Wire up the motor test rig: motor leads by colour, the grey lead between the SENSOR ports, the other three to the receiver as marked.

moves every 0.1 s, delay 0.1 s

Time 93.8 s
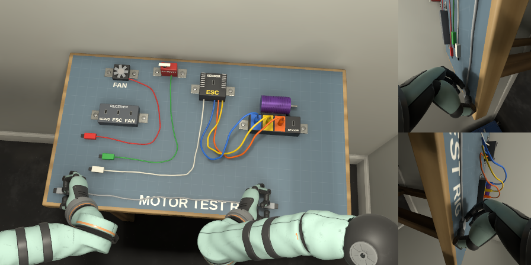C572 R536747286571570497504500600009t515524591i515554592m505537563e560666259 L419747295430571504494500400008t514475590i515445592m505463562e384685245

Ri501495500 Lt500499500i500505500
Rt500502500i501495500 Lt500498500i500505500
Rt500503500i501495500 Lt500497500i500505500
Rt500500499i500498499m500500499 Lt500500499i500502499
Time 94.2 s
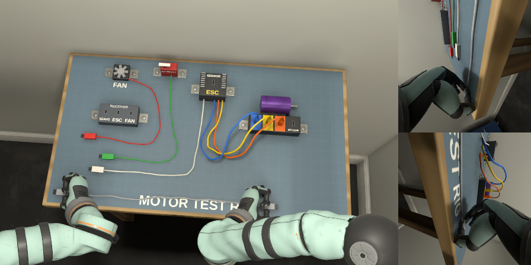C572 R536747286571571497504500600005t515526591i516550592m505537563e560666259 L419747295430571504494500400005t514474591i515450592m505463562e384685245

Rt500504497i500495496m500500498 Lt501497498i501505497m500500498
Rt501507496i501493495m500500497 Lt501493496i502507495m500500497
Rt501504498i501497498 Lt501492496i502508495
Rt500503499i500498499m500500497 Lt501491496i502509495m500500497
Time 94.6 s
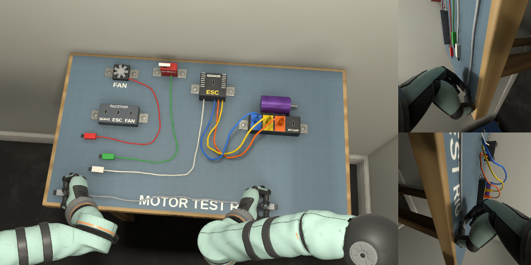C572 R536747286571571497504500600004t515526590i515549591m505537561e560666259 L419747295430571504494500400004t515474590i516451591m505463560e384685245

Lm500500497
Rt500502499m500500497 Lt501491497
Rt501504499i501495499 Lm500500497
hold
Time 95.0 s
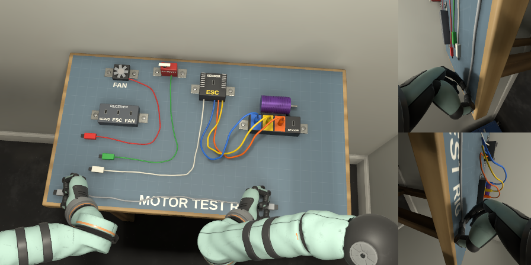C572 R536747286571571497504500600004t515526590i515549591m505537558e560666259 L419747295430571504494500400003t515473590i517451592m505463557e384685245

R501498499m500500497 L501498499
R501492500 L502492500m500500498
R502484502500500501500 L504485502500500499500
R504478504501500508500e526494493 L510478507500500492500
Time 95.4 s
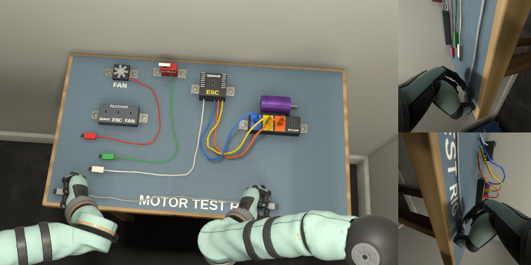C572 R536745287571571497504500600004t515526590i516548592m505537555e561665258 L419745295430571504494500400003t515473590i517451592m505463555e384684245

R507476508501500515500 L517473512500500485500m500499499
R510477512501500518500t500505498m500501499 L526472520499500482500
R511479515501500519500 L532475527499501482500
R512482518501500519500 L535478530499501481500
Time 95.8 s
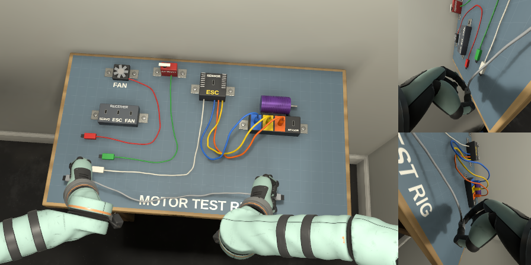C572 R538735291553585498504500600004t515526590i516548592m505537554e576663253 L428735303447585503494500400004t515473590i517451592m505463553e384681244

R512484519501500518500 L536482530499500481500
R512486520502500518500 L537485531500500481500
R512488520502500519500 L537487531500501481500e521502520
R513489521501501519500i501496497 L537489531500501481500
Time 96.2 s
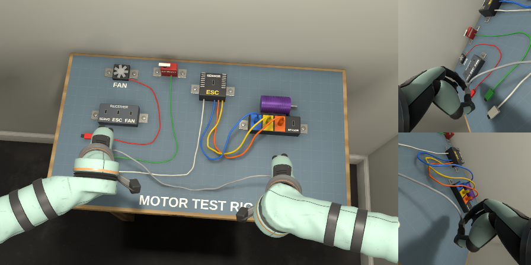C572 R542730301527596500504499600004t515526590i516548592m505538554e594668247 L445728317474596501494499400004t515473590i517451592m505462553e391680251

R513491521501501518500 L538491531500500481500
R513493522502500518500 L538493532500500481500
R513494522502500519500i500496498 L537495532500501481500
R512495522502500519500t501505498i500495497 L537497531500500480500
